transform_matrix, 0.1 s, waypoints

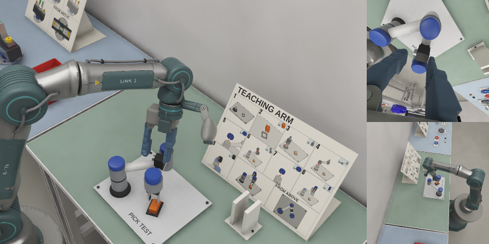R 462 -206 204, -30 -14 -94, 50 -87 -2, 46. Base. Camera -37 -832 1134, 48 53 -70, 74 -67 0
matrix: 0.816 0.496 -0.296 0.462 0.475 -0.868 -0.144 -0.206 -0.329 -0.023 -0.944 0.204; gripper: 0.046
base: 0.000 0.000 0.000

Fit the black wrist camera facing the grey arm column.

matrix: 0.815 0.496 -0.299 0.455 0.476 -0.868 -0.144 -0.203 -0.331 -0.025 -0.943 0.243
base: 0.001 0.001 -0.001
